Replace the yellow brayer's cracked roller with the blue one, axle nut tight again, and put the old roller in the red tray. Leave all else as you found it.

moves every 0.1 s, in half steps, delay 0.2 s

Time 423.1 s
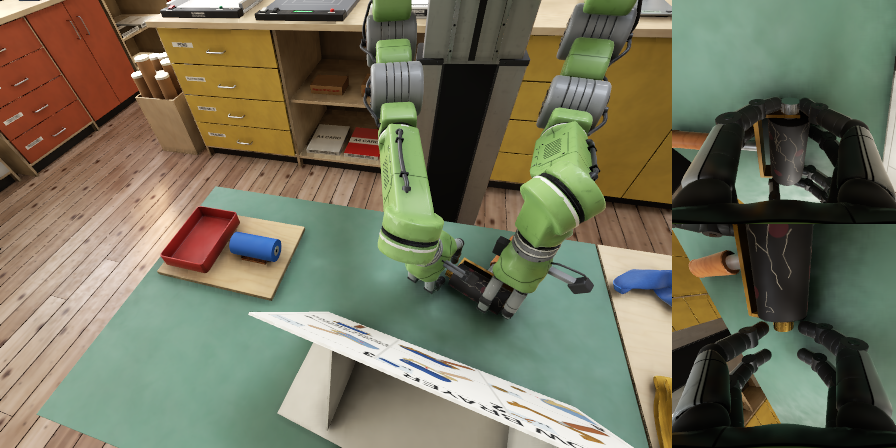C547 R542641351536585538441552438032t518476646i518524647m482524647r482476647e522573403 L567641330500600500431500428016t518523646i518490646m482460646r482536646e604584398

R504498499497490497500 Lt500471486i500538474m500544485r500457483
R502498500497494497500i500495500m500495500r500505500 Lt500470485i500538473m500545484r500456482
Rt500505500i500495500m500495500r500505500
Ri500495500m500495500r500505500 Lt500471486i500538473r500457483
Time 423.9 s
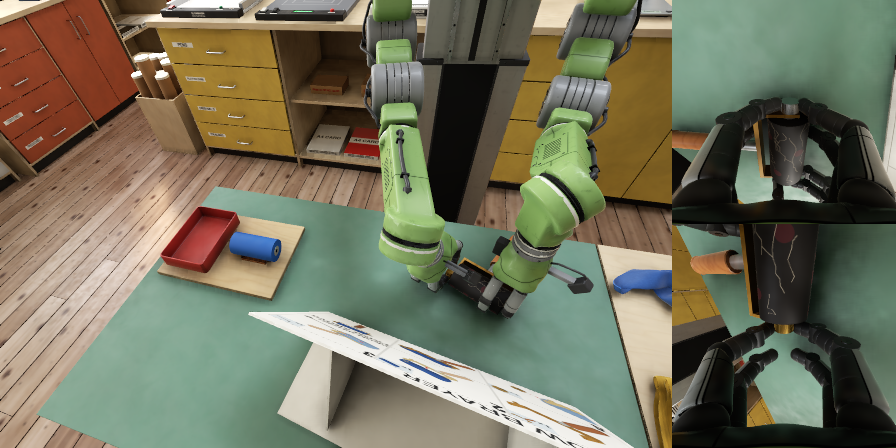C547 R542641350536585538445552435019t518483647i518518647m482514647r482486647e523573403 L567641330500600500431500428015t519522645i518491646m482461646r482535646e604585398

Rt500519492i500472488m500477488r500523488
Rt500529485i500460477m500466477r500534477
R500498502498500502500t500530482i500457472m500468476r500532476
R503496503494500508500t500531482m500468477r500532477
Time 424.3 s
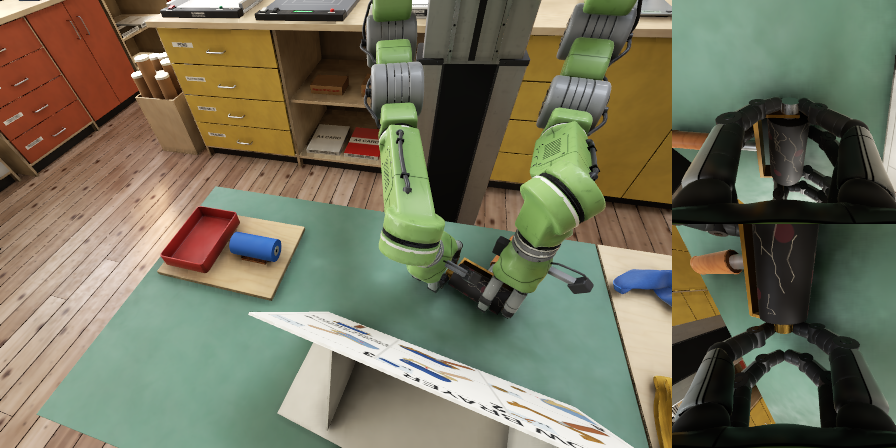C547 R542641350536585538445552435015t518485646i518515646m482505643r482495643e523573403 L567641330500600500431500428015t519522645i518491646m482461646r482535646e604585398

R503496503485500514500m500469478r500531478
R503496505478498519500t500530483
R504496507473498525500i500457472
R506496507471500527500
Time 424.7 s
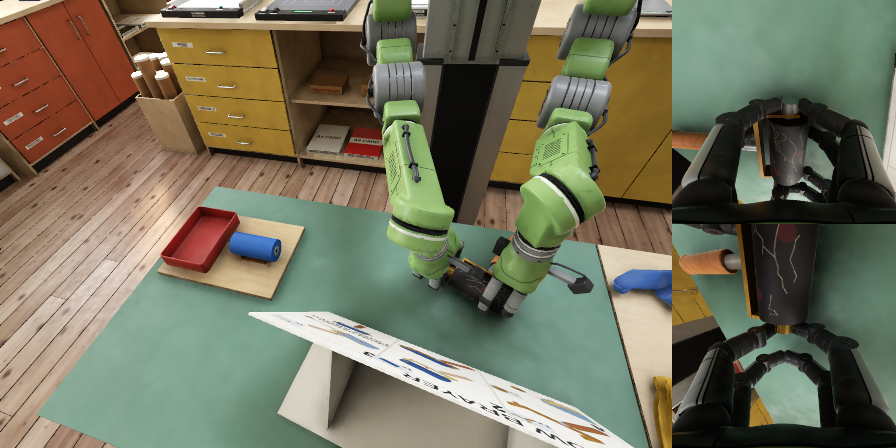C547 R542641350527592529441540430014t519486646i518515646m482505642r482495642e525576409 L567641330500600500431500428015t519522645i518491646m482461646r482535646e604584398

R503496505471500525500
R503496505471500525500
R503496505471500527500
R506498507466500532500
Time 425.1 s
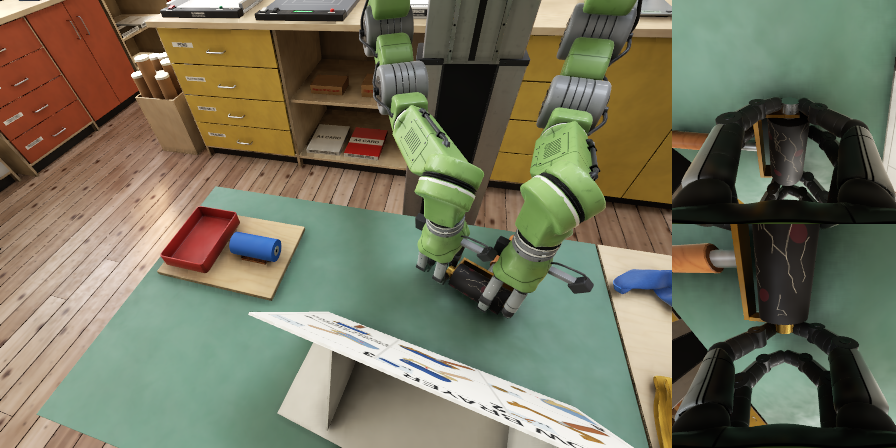C547 R542641351508599508436512424014t519486646i518516647m482505642r482495642e528582422 L567641331500600500431500428015t519521645i518491646m482461646r482535646e604585398

R506500509460500540500
R507502511451500546500
R507502511444500551500
R507504511442500554500t500529484i500456470
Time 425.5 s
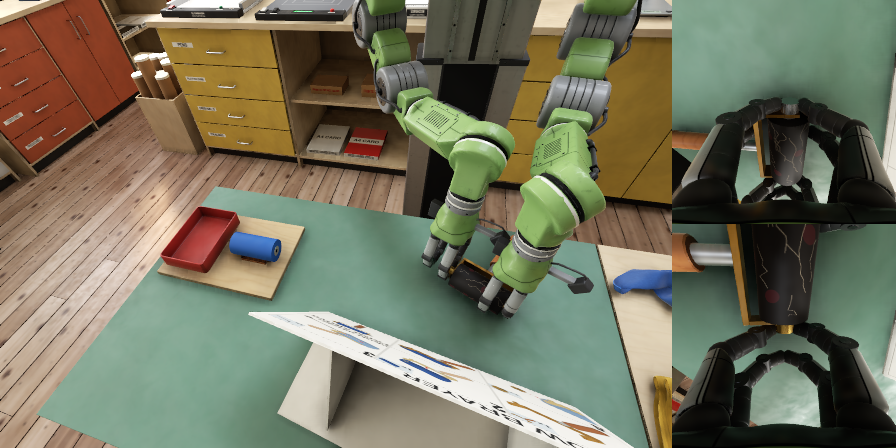C547 R543641351479596479438471427014t519486646i518516647m482505642r482495642e529588437 L567641330500600500431500428015t519522645i518491646m482461646r482535646e604585398

R506504509446498551500
R503502505464498531500 L500498500
hold
R500500502
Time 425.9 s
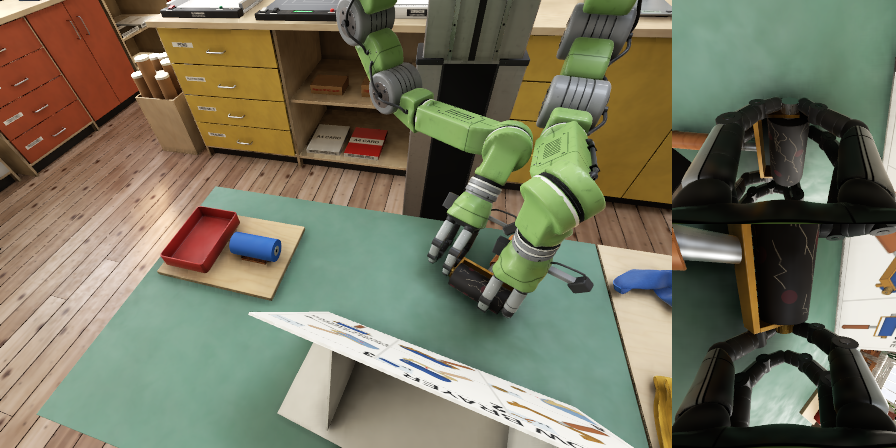C547 R543641352451571448455429445014t519486646i518515647m482505642r482495642e528594446 L567641331500600500431500428015t519521645i518491646m482461646r482535646e604584398

hold
hold
R500498502t500522489i500465480m500476485r500524485 Lt500474488i500535478m500542486r500460486
Rt500508497i500487495m500491496r500509496 Lt500478491i500530483m500536490r500466489
Rt500499500i500501500m500501500r500499500 Lt500481493i500526486m500532492r500470492
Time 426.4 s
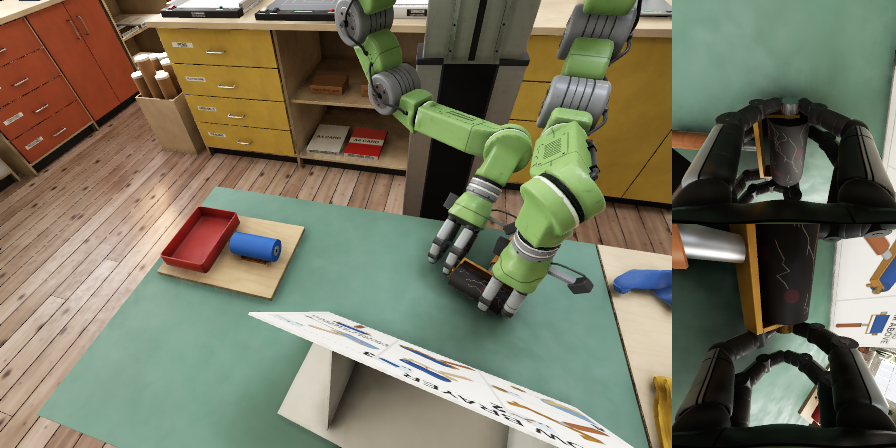C547 R543641352451570448456429446014t519486646i518515647m482505642r482495642e528594446 L567641330500600500431500428015t519522645i518491646m482461646r482535646e604584398

Rt500499500i500501500 Lt500483494i500523488m500528493r500473493
Rt500499500i500502500m500501500r500499500 Lt500484494i500521489m500526494r500476494
Rt500499500i500502500m500501500r500499500 Lt500485495i500520490m500524495r500477495
Rt500496500i500504500m500507501r500493501 Lt500486495i500519491m500523495r500478495
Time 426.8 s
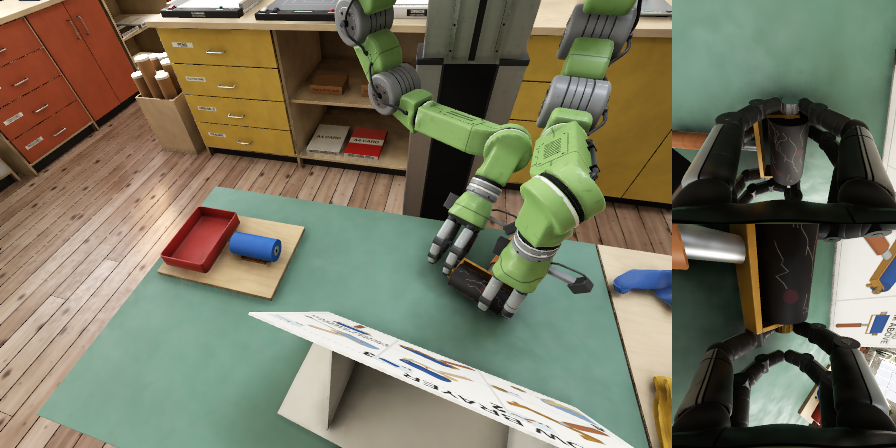C547 R543641352451570448456429446019t519483646i518518647m482507643r482493643e528594446 L567641330500600500431500428016t519522646i518490646m482460646r482536646e604584398

Rt500494500m500510502r500490502 Li500518492m500522496r500479496
Rt500495500m500511502r500489502 Lt500487496i500517492m500521496r500480496
Rt500499500m500508502r500492502 Li500518492
Lm500520496
Rm500503501r500497501 Li500517492r500481496
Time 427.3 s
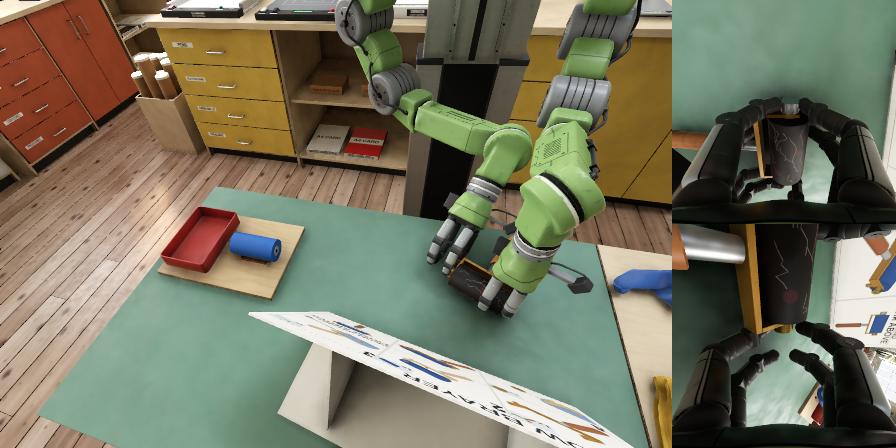C547 R543641352451570448456429446028t519477646i518521647m482517645r482483645e528594446 L567641330500600500431500428016t519522646i518490647m482460646r482536646e604584398

R500498502505500497500
R496498499533500472500
R492494494563502443500
R492492490576502428500
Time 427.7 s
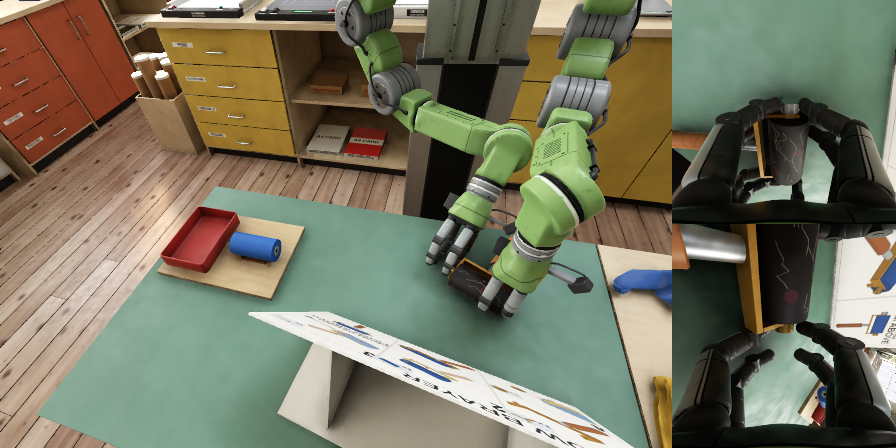C547 R543641352454574451453433442027t519478646i518522647m482520646r482480646e528593445 L567641330500600500431500428016t519522646i518490647m482460646r482536646e604584398

R493492487578500425500
R491494488575498430500
R490496490569500433500e473448361 Le500496498
R490498492561500441500e465452372
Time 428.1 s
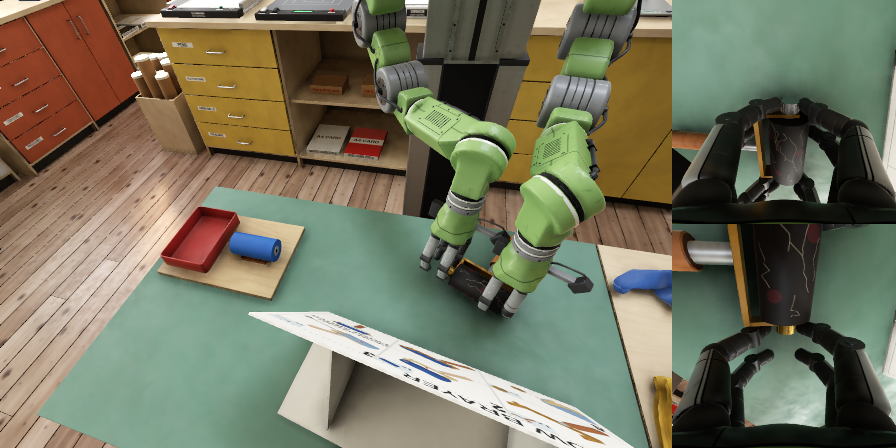C547 R543641351500600501435501424027t519479646i518522647m482521646r482479646e528582423 L567641330500600500431500428016t519522646i518490647m482460646r482536646e604584398

R492498494549500452500e466450387
R495500497544500459500
R496502499539502465500
R498498498523502476500
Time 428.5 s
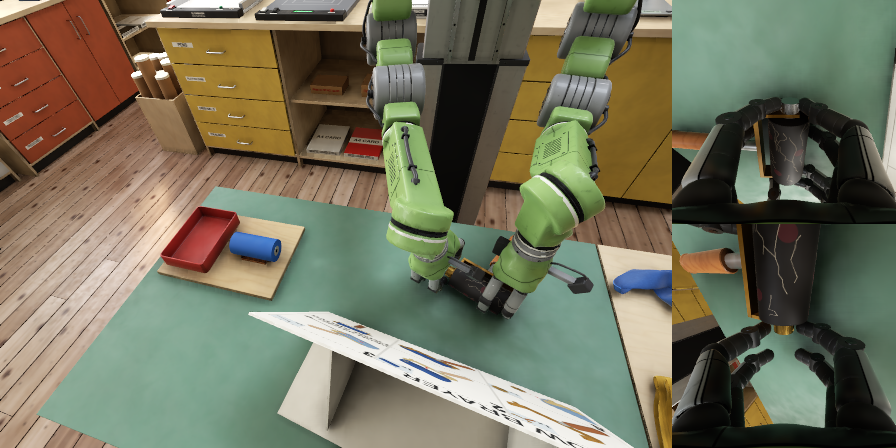C547 R542641350538583541447556436027t519479646i518522647m482521646r482479646e521572397 L567641330500600500431500428016t519522646i518490647m482460646r482536646e604584398

Le499506494
R501498504500500500500m500501500
R501498504
hold
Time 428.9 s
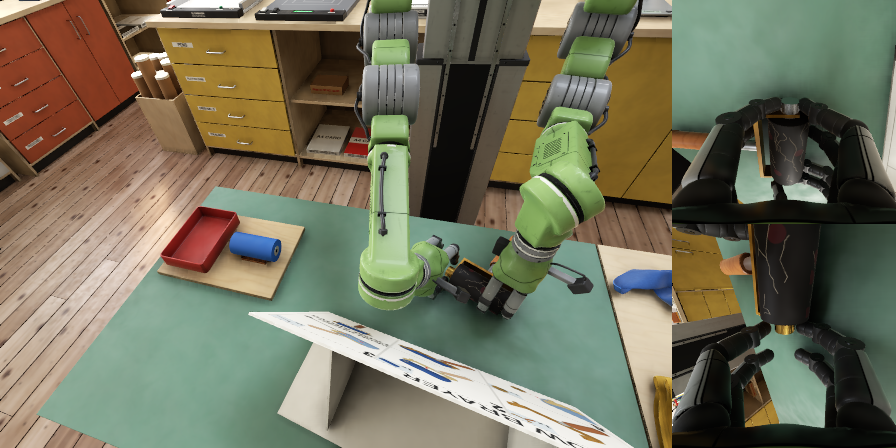C547 R542641350549569552456572446027t519479646i518522647m482520646r482479646e518568389 L567641330500600500431500428016t519522646i518490647m482460646r482536646e604585398

Rt500502500i500496499m500499500r500501500
Rt500504500i500494499m500496500r500504500
R498498502t500504500
R498496502t500504500i500495500m500496500r500504500
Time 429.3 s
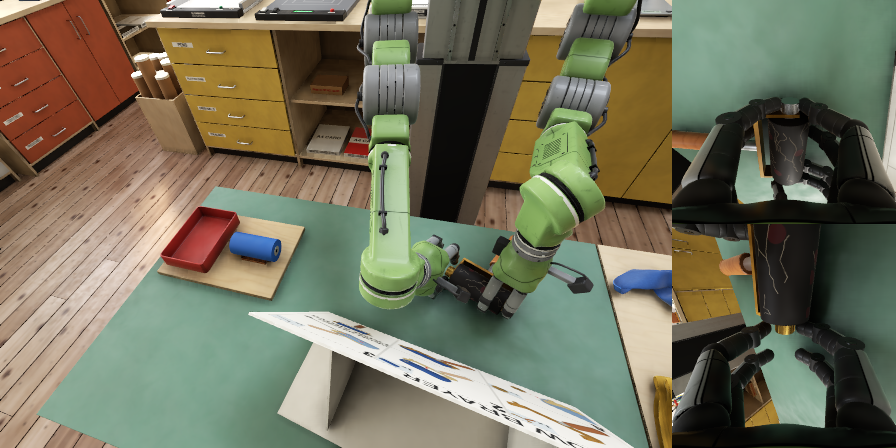C547 R542641350549570553456572446023t519480646i518519647m482520646r482480646e518568389 L567641330500600500431500428016t519522646i518490647m482460646r482536646e604585398

R500496502t500504500i500501500m500496500r500504500 L500498502
R500498502498500500500t499500500i500498499m500499500r500501500
R500498502497500503500t500504498i500491496m500493497r500507497
R503498503483500516500t500509496i500483493m500487494r500513494
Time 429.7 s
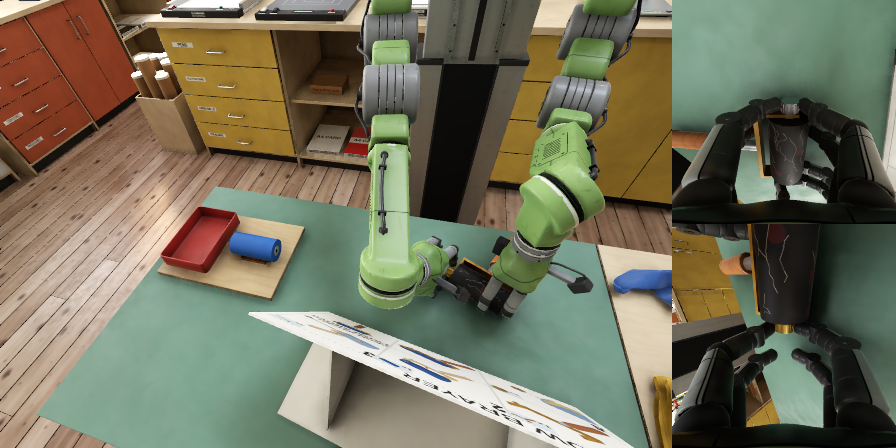C547 R542641350549570552456571446019t519484647i518519647m482516646r482485646e518568389 L567641330500600500431500428016t519522646i518490647m482460646r482536646e604585398

R506496507468500530500t500513494i500480492m500483492r500517492
R507492511459500538500i500482493m500488495r500512495
R508492510454500543500t500513495i500482493m500492497r500508497
R508494510446498551500r500508497
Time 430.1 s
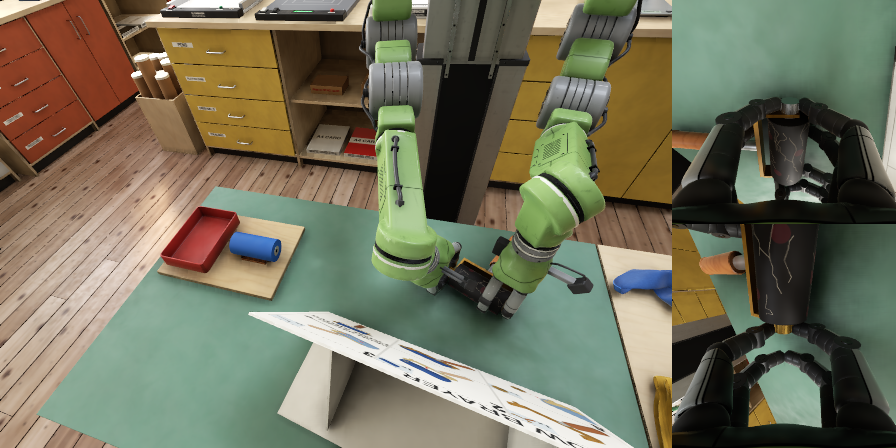C547 R542641350534587536444549433015t518485645i518516646m482506642r482494642e523573404 L567641330500600500431500428016t519522646i518490647m482460646r482536646e604585398

R510496510439498557500i500480492
R511498512434500562500
R509502514429500567500
R509504512425500570500
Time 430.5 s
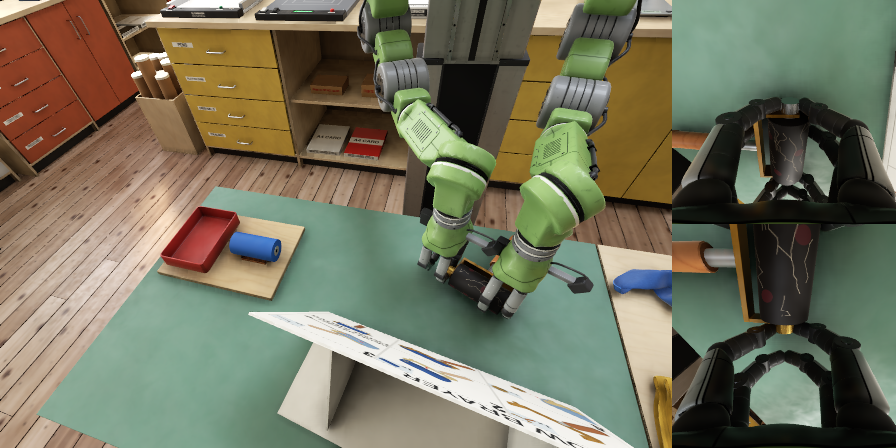C547 R543641351493600493435490424015t518485646i518516646m482506642r482494642e529584430 L567641331500600500431500428016t519522646i518490647m482460646r482536646e604585398

R508508510425498568500
R506504509445498549500
R503502505476498522500
R500502502
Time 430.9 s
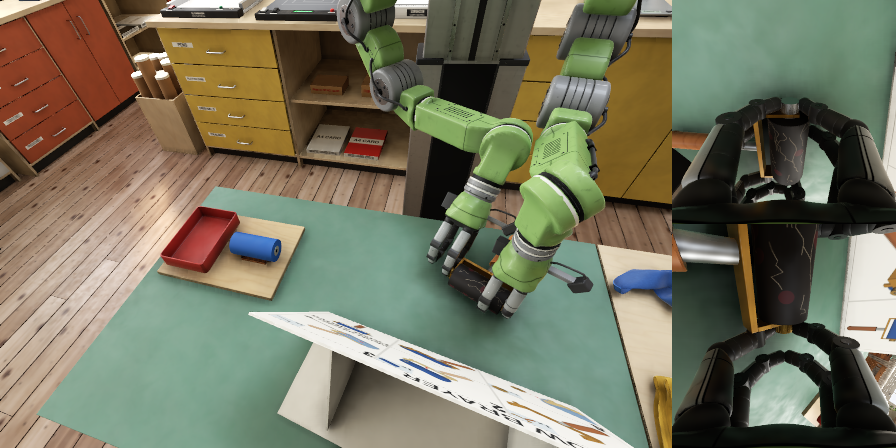C547 R543640352452572450454431444015t519485646i518516646m482506642r482494642e528592446 L567641331500600500431500428016t519522646i518490647m482460646r482536646e604585398

hold
Rt500512495i500483493r500507497
Rt500505498i500492497m500497498r500503498
R500498502500500498500t500499500i500501500m500501500r500499500
R498498498524500478500t500499500
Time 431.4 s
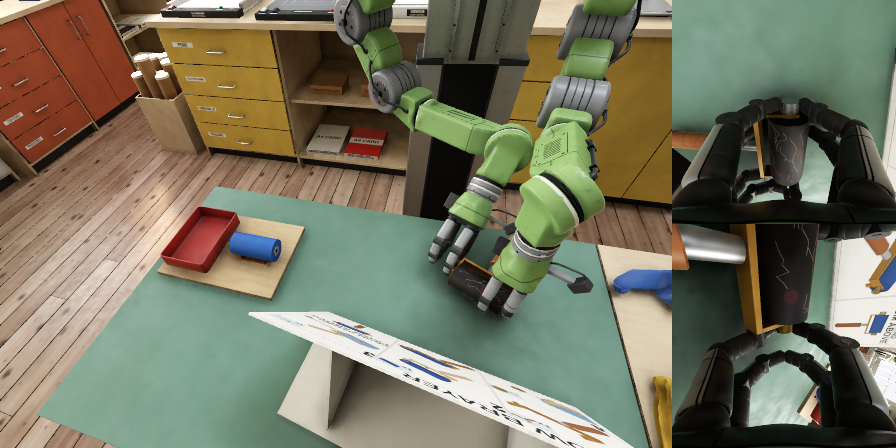C547 R543641352451570448456429446015t519485646i518516646m482506642r482494642e528593446 L567641330500600500431500428016t519522646i518490647m482460646r482536646e604585398

R493496495555502451500t500499500i500502500m500502500r500498500
R492494492573502432500t500498500i500501500m500502500r500498500
R492494490578500425500t500496500i500503500m500503500r500497500
R491494488574498428500
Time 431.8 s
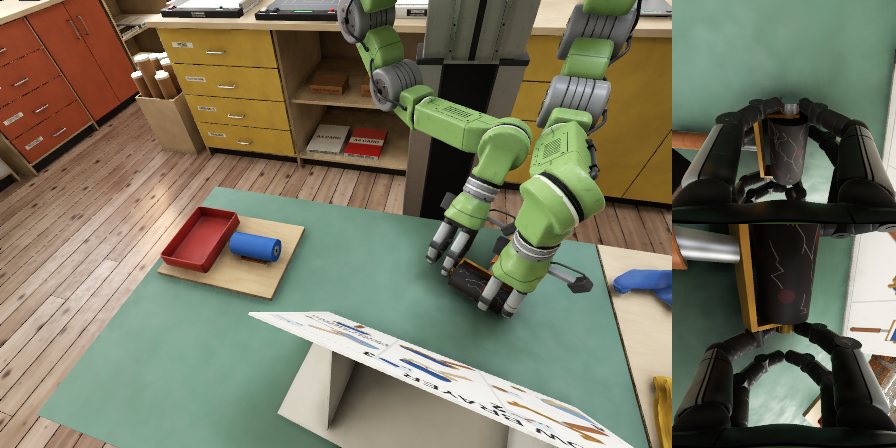C547 R543641352470590469442457431020t519483646i518519647m482508643r482492643e529588438 L567641331500600500431500428016t519522646i518490647m482460646r482536646e604585398

R492496490571500433500t500499500m500505501r500495501
R492498492565500440500m500507502r500492502
R492498494553500451500t500500501m500508503r500491503
R493500497542500460500m500507503r500493503e469470398 Le499496496
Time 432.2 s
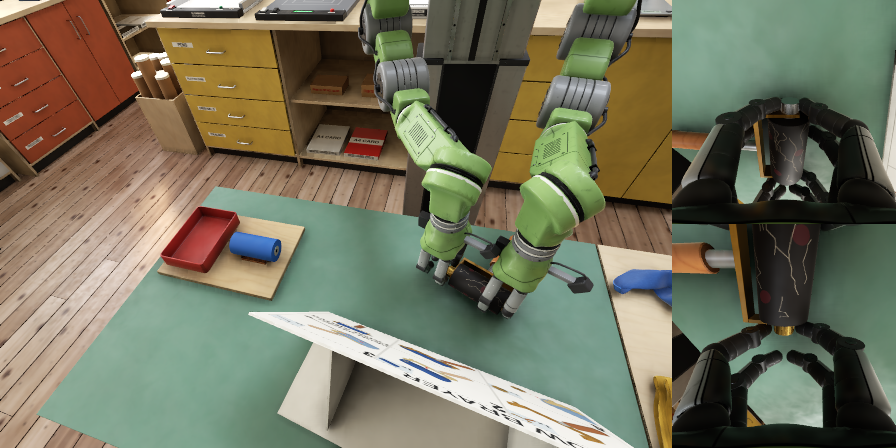C547 R543641350520596521438529427025t519480646i518521647m482512643r482489643e525575411 L567641330500600500431500428016t519522646i518490647m482460646r482536646e604585398

R496502499539502463500t500499500m500505502r500495502
R496502499532502470500
R498498498515500484500
hold
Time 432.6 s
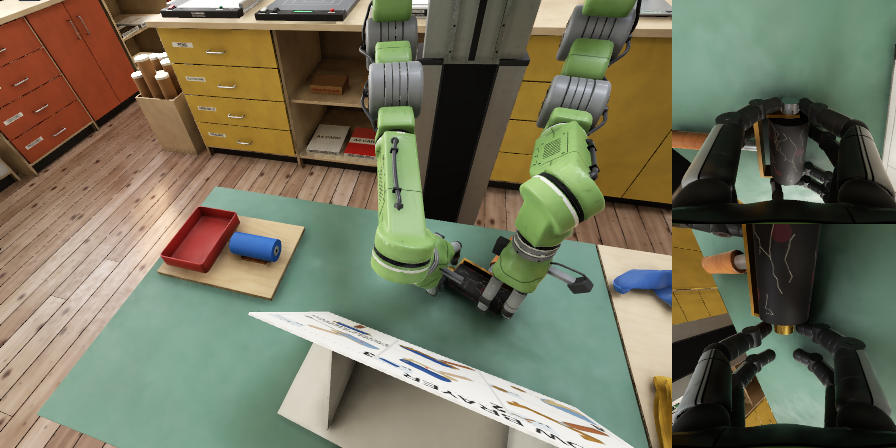C547 R542641350546574550453568443026t519479647i518521647m482520646r482480646e519568390 L567641330500600500431500428016t519522646i518490647m482460646r482536646e604584398

Rm500501500
Rr500499500e500518502
R500498502500500500500e500516502 Le499496494
R500498502
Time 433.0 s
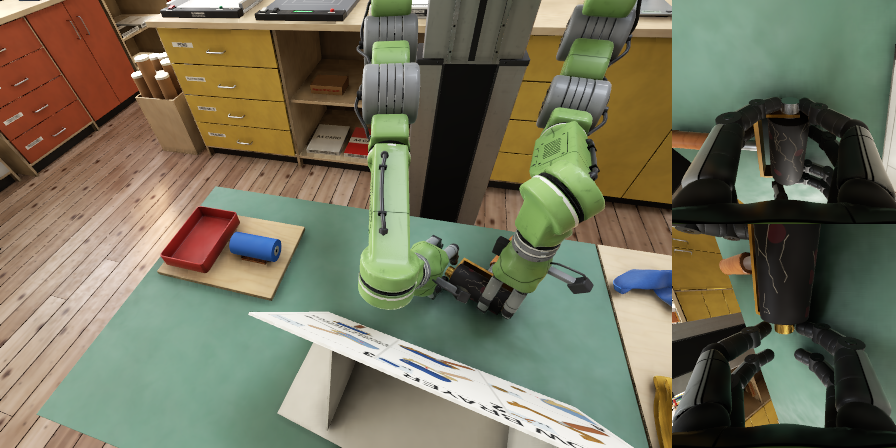C547 R542641350549570552456572446026t519479646i518521647m482521646r482480646e518568389 L567641330500600500431500428016t519522646i518490647m482460646r482536646e604584398

hold
hold
Lt500488496i501516493m501520497r501481496
hold
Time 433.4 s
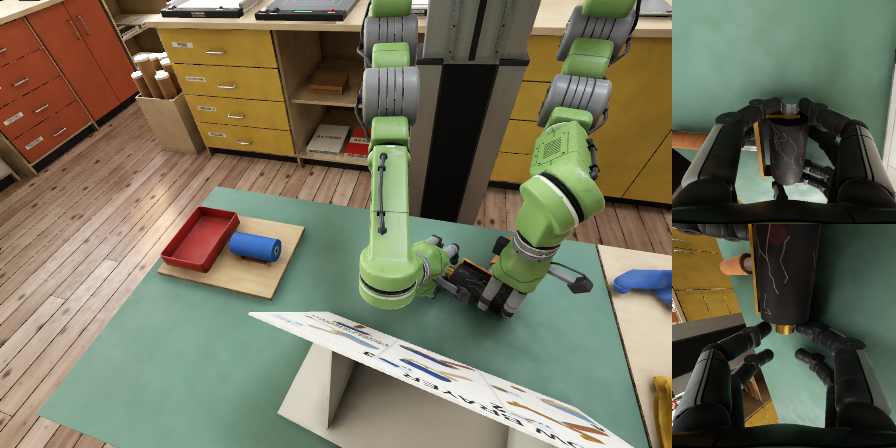C547 R542641350549570552456572446026t519479646i518521647m482521646r482479646e518569389 L567641330500600500431500428016t519522646i518490647m482460646r482536646e604584398

Rt500504500i500495500m500496500r500504500
hold
Rt500504500i500495500r500504500
Rt500504500i500499499m500496500r500504500
Rt500504500i500500499m500496500r500504500
Rt500503499i500492497m500495498r500505498
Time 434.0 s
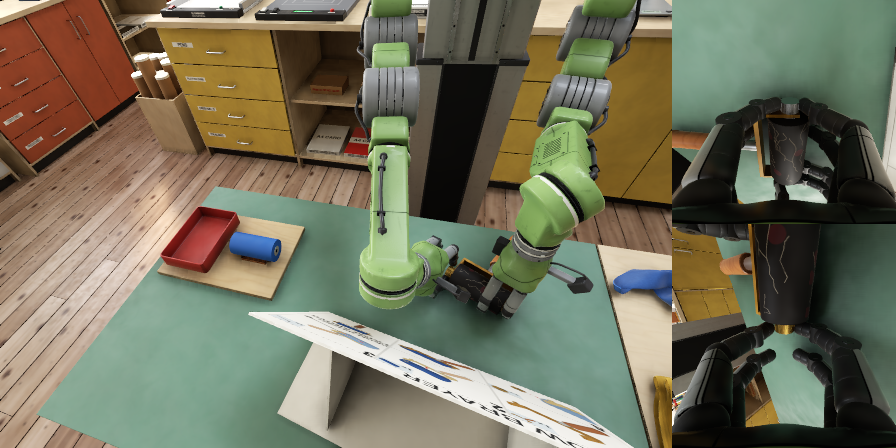C547 R542641350549570552456572446019t519483646i518518647m482517646r482483646e518569389 L567641330500600500431500428016t519522646i518490647m482460646r482536646e604584398

R501498504492500508500t500508496i500484494m500489495r500512495e507520523
R503498505477500524500t500512494i500477491m500484492r500517492
R506494509463500535500i500480492r500513494
R506492509457500538500t500514494i500480492m500491496r500509496
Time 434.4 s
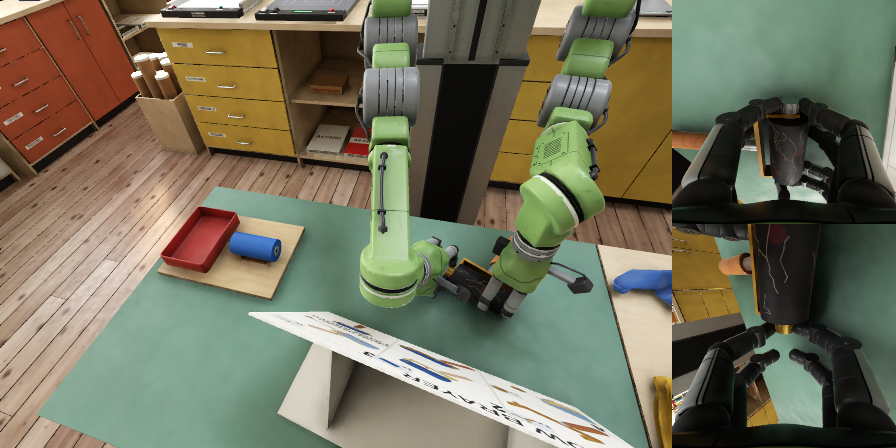C547 R542641350546574549453567442016t519484646i518516646m482509643r482491643e520573396 L567641330500600500431500428016t519522646i518490647m482460646r482536646e604584398

R508494510451500546500t500513495m500492497r500508497
R510496510441500556500e532548618 Le499496496
R511498512432500562500e520524569 Le499504496
R511500514427500568500
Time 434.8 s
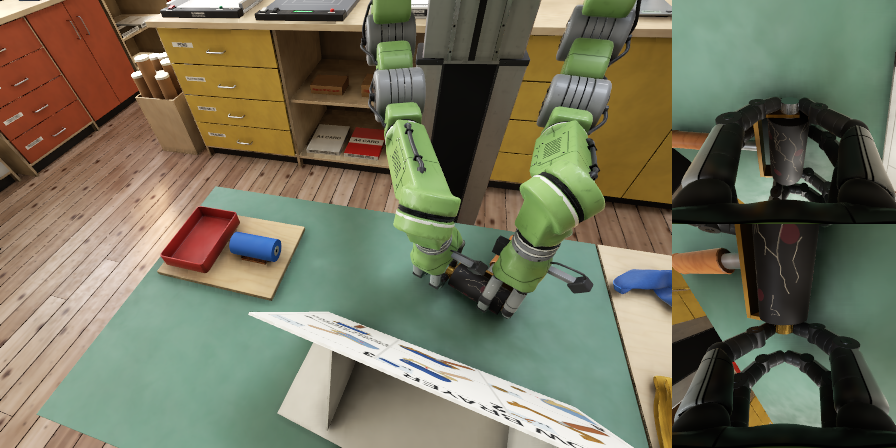C547 R542641351517597518437525426015t519485646i518516646m482506642r482494642e528583420 L567641331500600500431500428016t519522646i518490647m482460646r482536646e604584398

R509504514422498571500
R507506515420498573500
R506506509435498560500
R505502505464498533500
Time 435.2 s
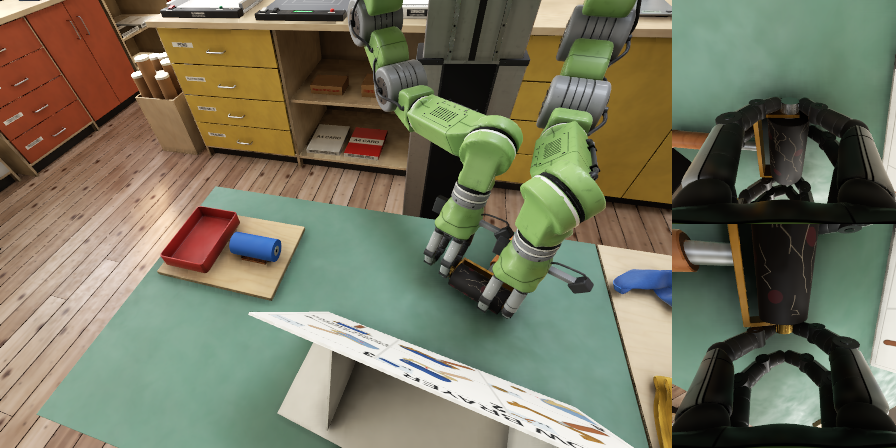C547 R543641351467588466443453433015t519485646i518515646m482506642r482494643e529591443 L567641331500600500431500428016t519522646i518490647m482460647r482536646e604585398

hold
Li501517492m501520496r501482496
hold
Rt500508497i500489496m500495498r500504498
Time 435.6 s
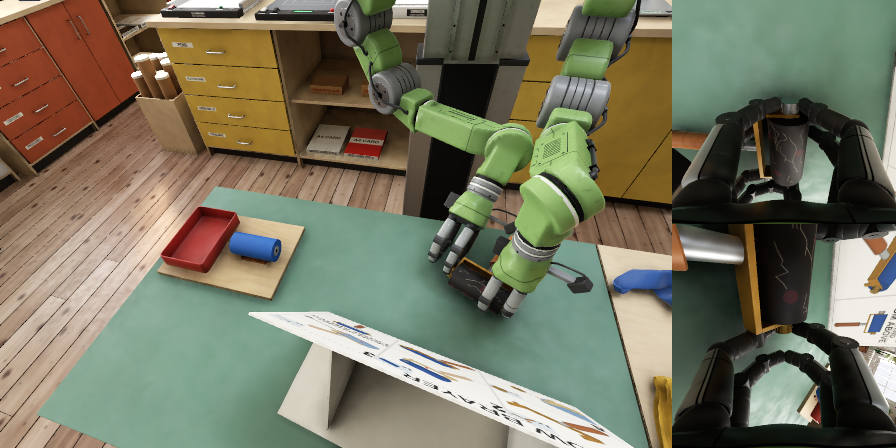C547 R543641352451569448456428446015t519484646i518515646m482506642r482494643e528594446 L567641330500600500431500428016t519522646i518490647m482460646r482536646e604585398

Rt500501500i500499500m500499500r500501500
R498498500515500486500t500499500i500501500m500501500r500499500
R495496495546500457500t500499500i500501500m500502500r500499500
R492494492570500435500t500498500i500502500m500502500r500498500
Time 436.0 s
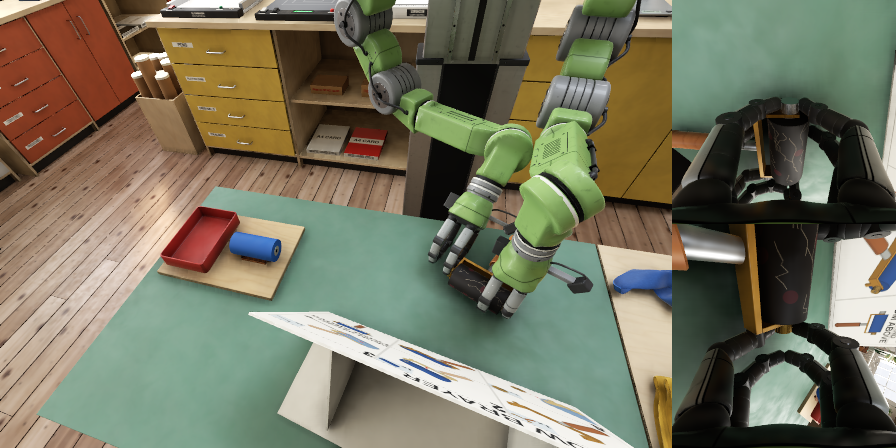C547 R543641352451571449455430445017t519484646i518517647m482507643r482494643e528593445 L567641331500600500431500428016t519522646i518490647m482460646r482536646e604585398

R492494490578500427500t500497500m500503500r500497500
R492496490576500430500t500496499i500503499m500503500r500497500
R492496490571500433500t500498499i500502499r500497500
R492496490566500438500t500499500m500506502r500493502
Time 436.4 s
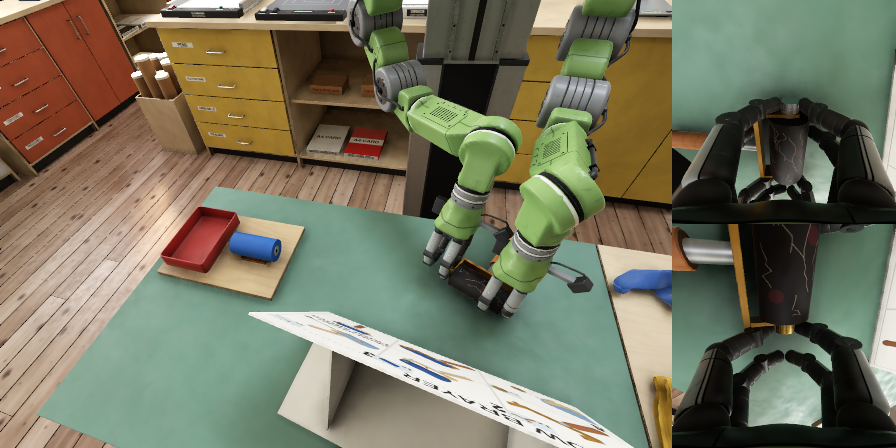C547 R543641351492599492436489424022t519481647i518519647m482509643r482491643e529584427 L567641331500600500431500428016t519522646i518490647m482460646r482536646e604585398

R492498494556500447500i500501500m500508503r500491503
R493500495547502455500m500508503r500491503e465462391 Le499496496
R495502497542502460500m500506502
R495500497536500467500m500504501
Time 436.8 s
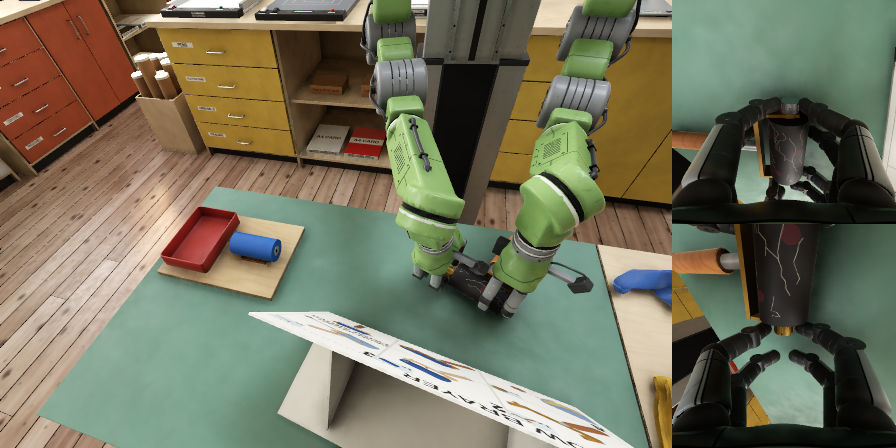C547 R542641350533587536444549433026t519479646i518521646m482516645r482484645e522572401 L567641330500600500431500428016t519522646i518490647m482460646r482536646e604584398

R498498498518500482500r500498500
hold
Rr500499500
hold
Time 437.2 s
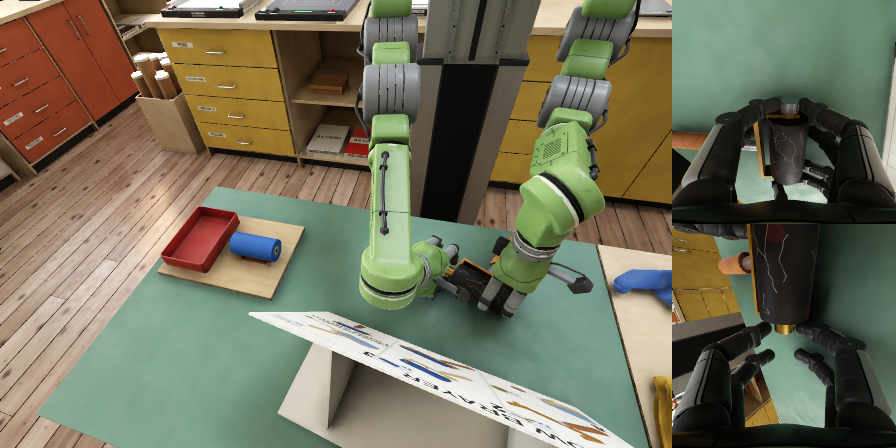C547 R542641350549569553457572446026t519479646i518521646m482520646r482480646e518568388 L567641330500600500431500428016t519522646i518490647m482460646r482536646e604584398

hold
R500498502500500500500
Rt500503500i500497500m500497500r500503500
Rt500504500i500496500m500496500r500504500
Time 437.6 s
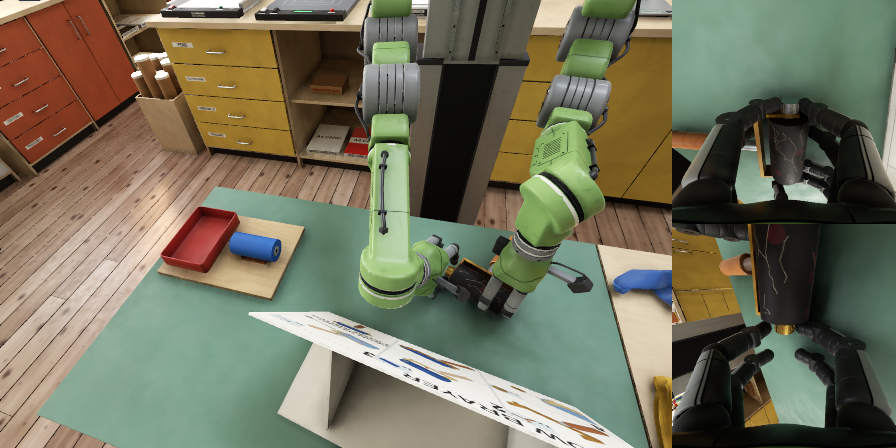C547 R542641350549570552456572446026t519479646i518521646m482521646r482479646e518568388 L567641330500600500431500428016t519522646i518490647m482460646r482536646e604584398

Rt500504500i500496500
Rt500504500i500496500m500496500r500504500
Rt500504500i500501500m500496500r500504500
Rt500502499i500495498m500496499r500504499
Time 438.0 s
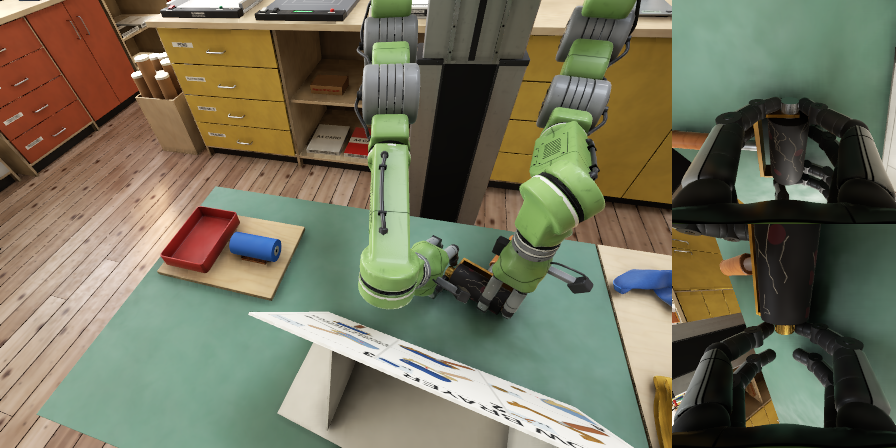C547 R542641350549570552456572446019t519483646i518518647m482517646r482483646e518568388 L567641330500600500431500428016t519522646i518490647m482460646r482536646e604584398

R501498504493500506500t500507497i500487495m500490496r500510496
R503496505478500521500t500511495i500480492m500484493r500516493 Li501517492m501520496r501482496
R506494507465500535500t500512495m500485493r500514493 Li501517492m501520496r501482496
R506492509457500538500t500514494i500481492m500489495r500510495 Li501517492m501520496r501482496
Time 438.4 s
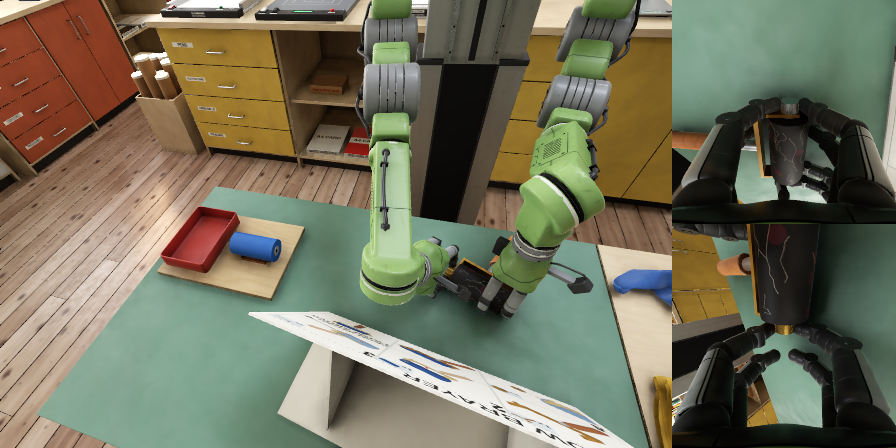C547 R542641350544576547451564441016t519485646i518516646m482507643r482492643e520569394 L567641330500600500431500428016t519522646i518490647m482460646r482536646e604584398

R508494510451500546500m500491496r500509496 Li501517492m501520496r501482496
R509496512443500556500 Li501517492m501520496r501482496
R511498512434500562500t500513495i500480492 Li501517492m501520496r501481496
R511500514429498567500 Li501517492m501520496r501482496
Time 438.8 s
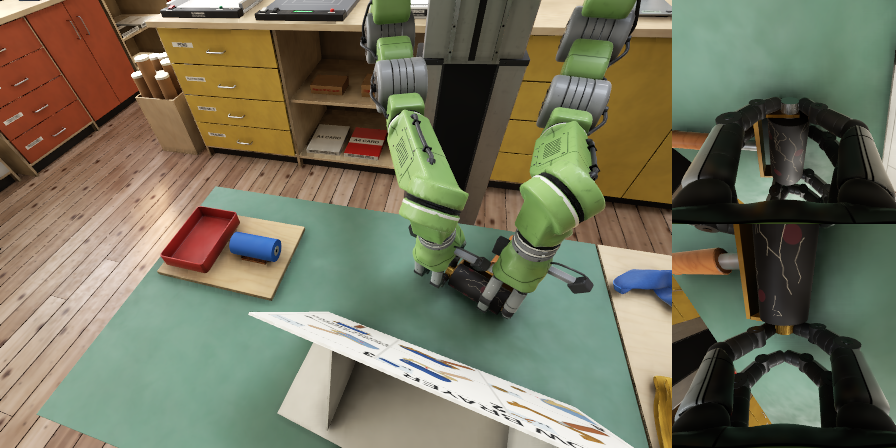C547 R542641351512598513436518425015t519485646i518516646m482506642r482494642e527578419 L567641330500600500431500428016t519522646i518490647m482460646r482536646e604584398

R509502514424498572500 Li501517492m501520496r501482496
R507506513422500573500 Li501517492m501520496r501482496
R507506511432498562500 Lt499488496i501517492m501520496r501482496
R506504507462498533500 Li501517492m501520496r501481496
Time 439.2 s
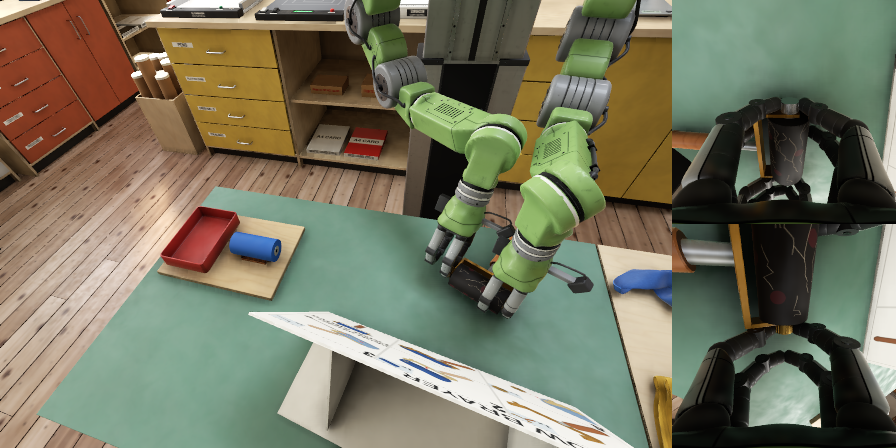C547 R543641351462584461446446436015t519485646i518516646m482506643r482494642e529589443 L567641331500600500431500428016t519522646i518490647m482460646r482536646e604584398

R503504503488498511500 Li501517492m501520496r501481496
Lt500488496i501517492m501520496r501482496
Li501517492m501520496r501482496
Li501517492m501520496r501482496
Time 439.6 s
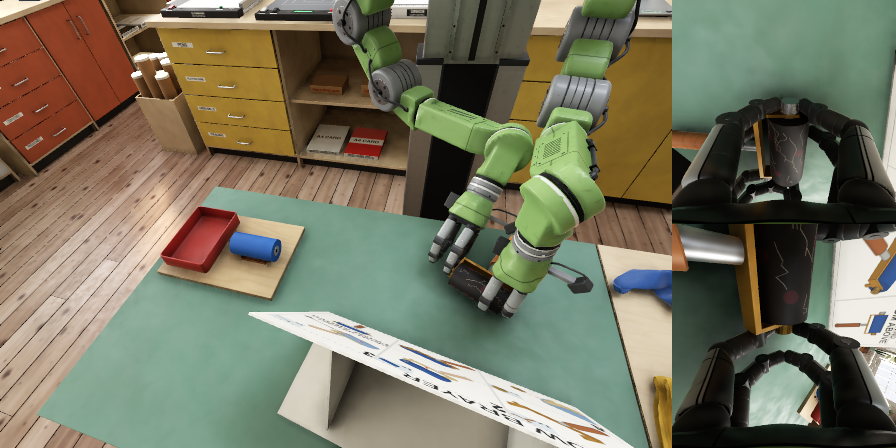C547 R543641351451570448456428446015t519485646i518516646m482506643r482494642e528592446 L567641330500600500431500428016t518522646i518490647m482460646r482536646e604584398

Rt500509497i500489496m500495498r500505498 Li501517492m501520496r501482496
Rt500501500i500498500m500499500r500501500 Li501517492m501520496r501482497
R498498500512500489500t500499500i500501500m500501500r500499500
R493496497543502462500t500499500i500501500m500501500r500499500
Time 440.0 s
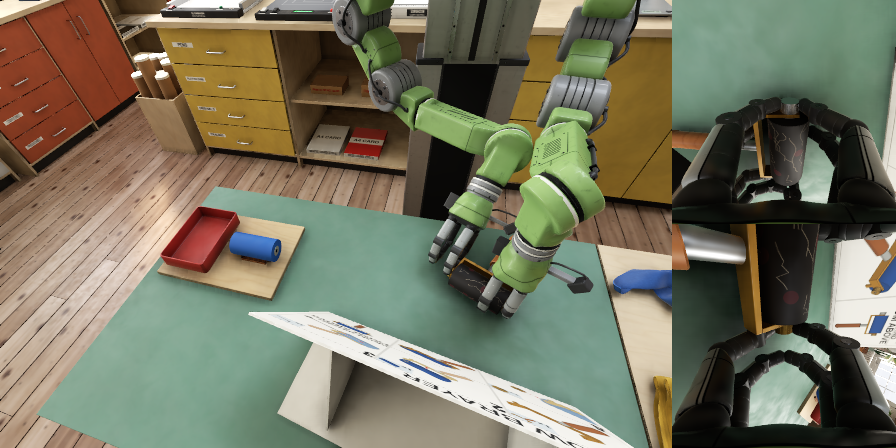C547 R543641352451570448456429445016t519484647i518516646m482506643r482494643e528592446 L567641330500600500431500428016t518522646i518490647m482460646r482536646e604584398

R490494494568502438500t500498499i500502499m500502499r500498499
R492494490576500428500t500497500i500502500m500503500r500497500
R491494488576500428500t500496499i500503499m500504500r500496500
R492496490571500433500t500498500
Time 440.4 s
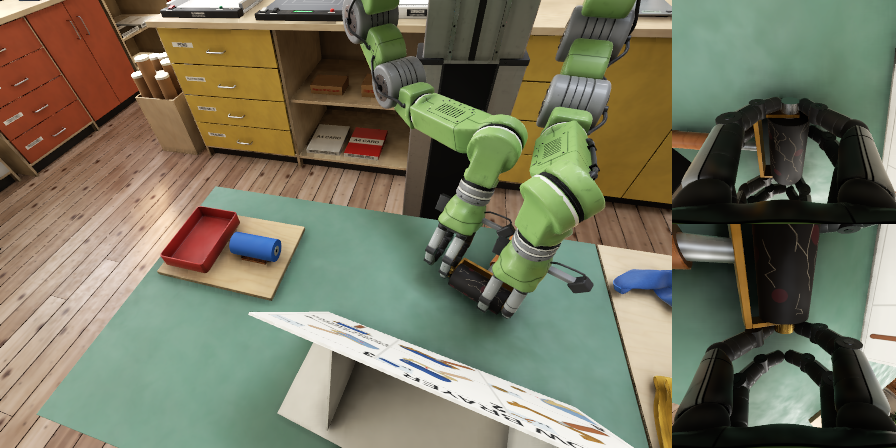C547 R543641351484597484437477426022t519482646i518519646m482508643r482492642e529585435 L567641331500600500431500428016t518522646i518490647m482460646r482536646e604584398

R492498492566500438500t500499500i500501500m500507502r500493502
R492498494556500447500m500508503r500492503
R493498495547500455500m500508503r500492503e467468390 Le499496496
R493502497542500460500t500499500m500506502r500494502
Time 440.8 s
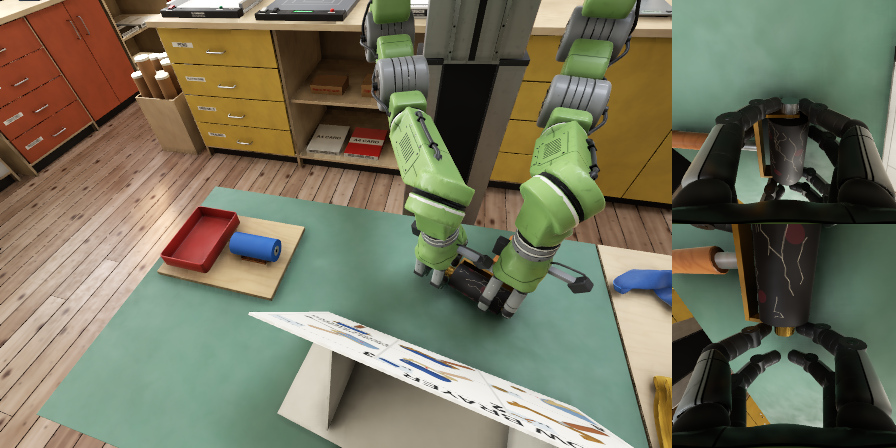C547 R542641350529591531442542430026t519479646i518521646m482515644r482485644e524573408 L567641330500600500431500428016t518522646i518490647m482460646r482536646e604584398

R495502497537500465500
R498498498522500479500
hold
Rm500501500
